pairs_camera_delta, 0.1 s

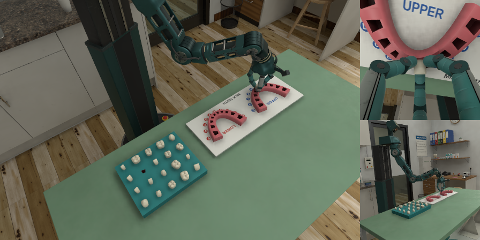R 338 -147 1011, 7 61 79, -95 28 -13, 13, tips 0 -14 152, 13 8 152, -13 8 152. Base. Camera 776, -7 -62 -78

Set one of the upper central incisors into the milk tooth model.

position x=+0 y=+0 z=+0 rotation rx=+0.0 ry=+0.0 rz=+0.0 grip=-13 thumb thumb_x=+0 thumb_y=+1 thumb_z=+0 index index_x=-1 index_y=+0 index_z=+0 middle middle_x=+0 middle_y=+0 middle_z=+1 | base forward=+0 left=+0 turn_left=+0.0
